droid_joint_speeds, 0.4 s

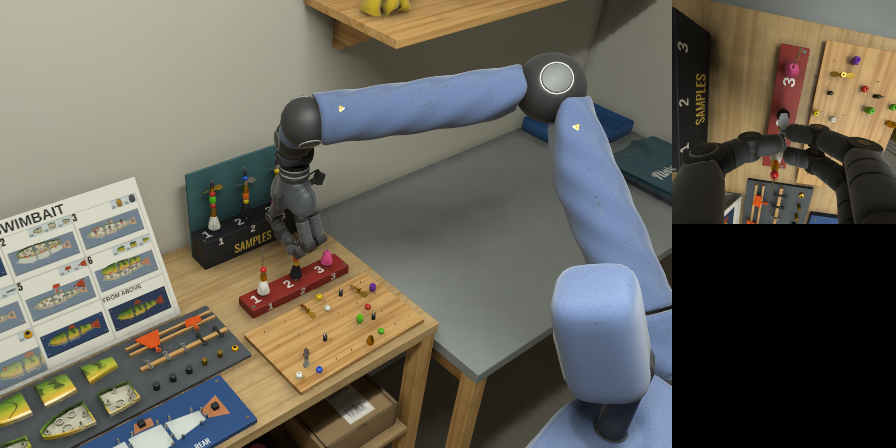R joints 134 10 -123 88 -69 44 -26, 791 24 1002, 0 -1 -100, -98 -18 0, 1, tips 0 -13 158, 15 10 160, -15 10 160. Torso joints 441. Base. Camera -211 671 1937, 65 -49 -59, -57 -82 5

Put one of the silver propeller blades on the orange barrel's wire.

[0.00, 0.00, 0.00, 0.00, 0.00, 0.00, 0.00, 0.92, 0.000, -0.018, 0.000, 0.000, 0.017, 0.000, 0.000, 0.020, 0.003, 0.000, 0.000, 0.000, 0.000]
